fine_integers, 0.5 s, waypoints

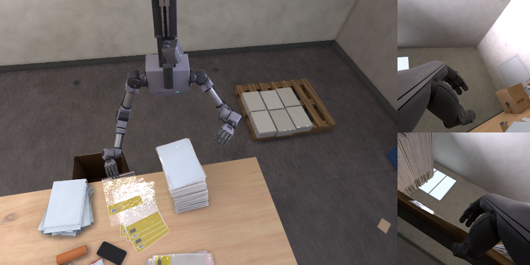R 528 -394 -8, 88 31 -37, 35 13 93, 43, tips 15 17 124, 23 75 125, 5 76 125, -13 76 122, -35 82 109. L 589 242 437, 63 -63 -45, -49 12 -86, 40, tips 15 -19 124, 23 -74 126, 5 -75 125, -13 -75 122, -34 -75 109. Base. Camera 1352 -10 1608, -58 11 -81, 11 99 6
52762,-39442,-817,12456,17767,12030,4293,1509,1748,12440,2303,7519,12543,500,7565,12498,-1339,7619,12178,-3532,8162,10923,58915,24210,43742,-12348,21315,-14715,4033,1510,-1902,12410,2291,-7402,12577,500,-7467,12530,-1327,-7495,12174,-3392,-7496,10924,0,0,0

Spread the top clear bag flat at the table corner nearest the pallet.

53251,-39326,-262,12109,17262,12478,2395,1511,2766,12396,2242,6477,12496,500,6652,12506,-1290,6685,12179,-3246,6828,10927,58910,24208,43730,-12348,21315,-14727,4087,1520,-1897,12407,2301,-7414,12579,500,-7461,12534,-1344,-7479,12172,-3409,-7475,10925,0,11,0
